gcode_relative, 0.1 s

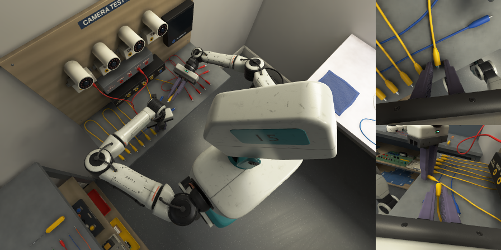R 512 -34 75, -29 89 -36, 95 31 0, 13. L 421 101 14, 0 1 -100, -26 -97 -1, 26. Base. Camera 80 235 1038, 25 -24 -94, -60 -80 4

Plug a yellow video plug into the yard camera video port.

T1 G91 G1 X0.0 Y0.0 Z0.0 A0.0 B0.0 C0.0 S0.1
T2 G91 G1 X0.0 Y0.0 Z0.0 A0.0 B0.0 C0.0 S0.0
